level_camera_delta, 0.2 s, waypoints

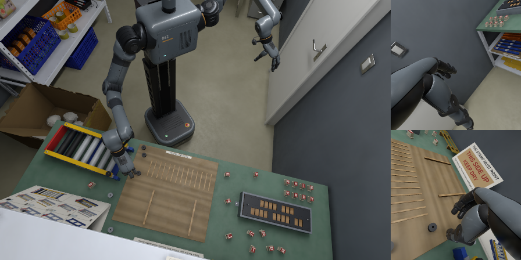R -235 1043 262, -1 100 0, 47 1 -88, 33, tips 17 22 123, 26 72 124, 6 71 124, -13 40 67. L 493 854 857, 0 100 0, -85 0 53, 96, tips 17 13 122, 29 -106 123, 6 -107 125, -18 -107 121. Base. Camera 1178, 8 90 43, 100 -9 0

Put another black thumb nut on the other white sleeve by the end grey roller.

R512526503500486499499t500500500i500501500m500501500r500500500 L500500500
